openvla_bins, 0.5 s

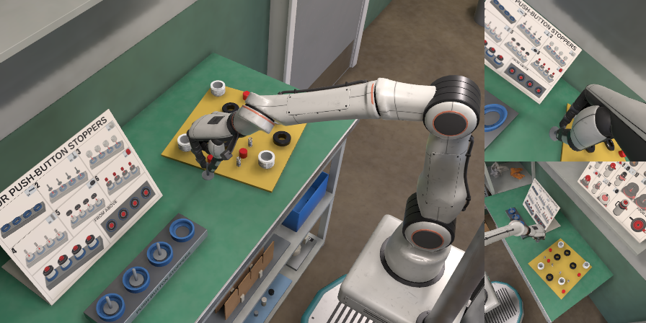R -96 6 1437, -5 64 77, -83 -45 32, 0, tips 21 52 177, 23 77 179, 9 62 97, -14 58 87, -30 57 78. Base. Camera 1201, 0 -67 -74

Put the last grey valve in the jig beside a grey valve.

92 195 72 128 131 130 0 128 128 128 128 128 128 128 128 128 128 128 128 128 128 128 128 128 128
